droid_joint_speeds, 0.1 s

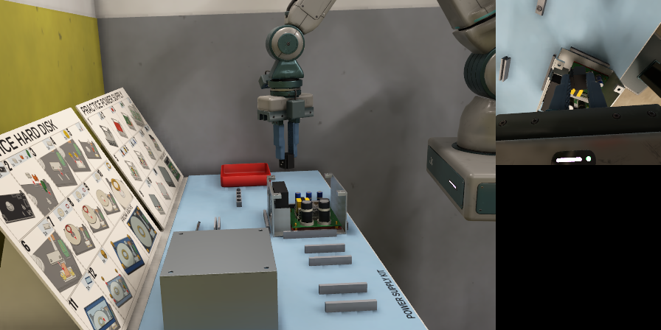R joints -5 26 5 117 -4 37 64, 496 76 144, 0 0 -100, -77 -63 0, 21. Torso joints 547. Base. Camera 422 1097 369, 15 -96 -24, -99 -14 -3

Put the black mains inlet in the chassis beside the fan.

[-0.37, 0.09, -0.31, -0.28, 0.23, 0.17, 1.17, 1.00, 0.000, 0.000, 0.000, 0.00]
